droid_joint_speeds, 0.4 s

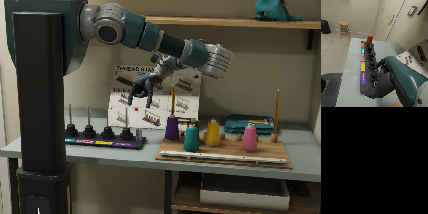R joints 29 69 -43 109 106 -63 -33, 392 -190 185, -32 17 -93, 47 88 0, 49, tips 15 3 125, 15 90 126, 6 44 74, -10 41 66, -21 39 60. Torso joints 833. Base. Camera -1196 -501 602, 96 14 -26, 15 -99 2

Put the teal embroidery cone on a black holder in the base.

[-0.28, 0.33, 0.16, -0.39, 0.49, -0.16, -0.84, 0.49, 0.000, 0.000, 0.000, 0.000, 0.000, 0.000, 0.000, 0.000, 0.000, 0.000, 0.000, 0.000, 0.000, 0.000, 0.000, 0.000, 0.000, 0.000, 0.000]
